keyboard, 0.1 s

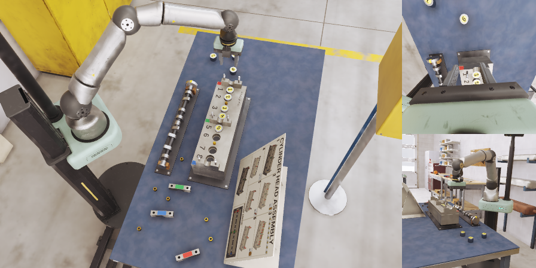R 32 1146 1014, 0 100 -1, 96 -1 -27, 51. Base. Camera 1347, -6 86 51, 100 7 0

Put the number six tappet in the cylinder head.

> d4 f10 w20
